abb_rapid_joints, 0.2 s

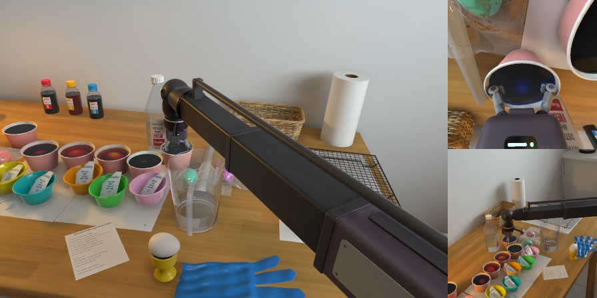R joints -37 229 207 0 -90 23, 779 555 26, 0 1 -100, -25 97 1, 48. Torso joints 481. Camera -33 337 520, 87 9 -49, 13 -99 5
MoveAbsJ [-37.2,228.8,207.0,0.3,-89.9,22.5], vmax, fine, tool0;
g_MoveTo 48.5;
Set_torso [481.2];

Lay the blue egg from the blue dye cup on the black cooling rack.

MoveAbsJ [-37.2,229.9,208.1,0.3,-89.9,22.5], vmax, fine, tool0;
g_MoveTo 37.5;
Set_torso [482.1];
